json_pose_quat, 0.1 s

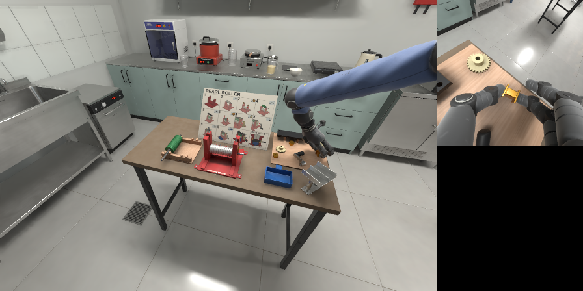R 850 -507 47, 4 -59 -81, -92 -33 20, 30, tips 0 -21 177, 15 40 178, -15 22 175. Base. Head 2 39. Camera 144 -4 649, 77 3 -63, 4 -100 0
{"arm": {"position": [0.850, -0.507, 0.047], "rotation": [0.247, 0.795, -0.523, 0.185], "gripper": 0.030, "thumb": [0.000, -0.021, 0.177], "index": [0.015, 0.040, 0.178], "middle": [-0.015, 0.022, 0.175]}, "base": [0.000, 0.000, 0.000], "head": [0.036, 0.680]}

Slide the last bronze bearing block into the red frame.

{"arm": {"position": [0.848, -0.481, 0.076], "rotation": [0.238, 0.810, -0.500, 0.195], "gripper": 0.015, "thumb": [0.000, -0.002, 0.169], "index": [0.015, 0.041, 0.178], "middle": [-0.015, 0.001, 0.166]}}
